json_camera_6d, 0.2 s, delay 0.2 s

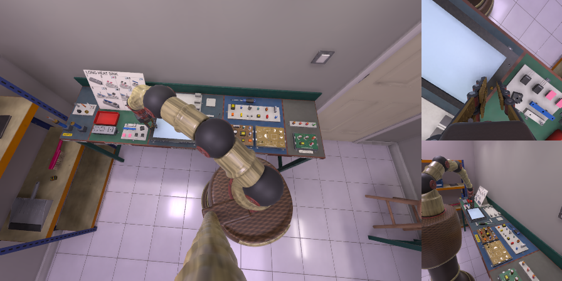R -410 -102 1122, -1 36 93, -82 53 -21, 23. Base. Camera 1053, 1 -36 -93
{"arm": {"position": [-0.410, -0.102, 1.122], "rotation": [0.569, 0.769, -0.292, -0.822, 0.529, -0.210], "gripper": 0.023}, "base": [0.000, 0.000, 0.000]}

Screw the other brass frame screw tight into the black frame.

{"arm": {"position": [-0.410, -0.101, 1.122], "rotation": [0.464, 0.827, -0.317, -0.886, 0.431, -0.172], "gripper": 0.000}, "base": [0.000, 0.000, 0.000]}
